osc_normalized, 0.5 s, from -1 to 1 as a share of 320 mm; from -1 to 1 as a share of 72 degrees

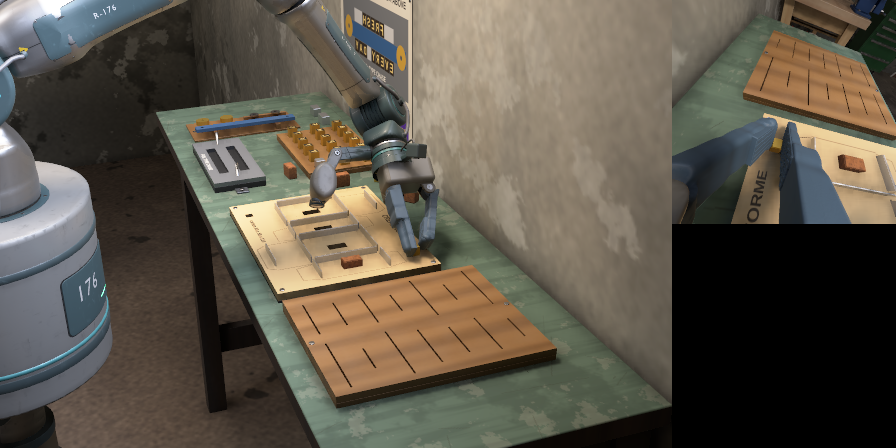R 627 168 17, 27 -72 -63, -92 -38 4, 10. Base. Camera 681 -1115 651, -12 90 -42, 99 12 -3

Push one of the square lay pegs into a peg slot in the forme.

[0.001, 0.000, 0.009, -0.001, 0.002, 0.000, 0.43, 0.000, 0.000, 0.000]
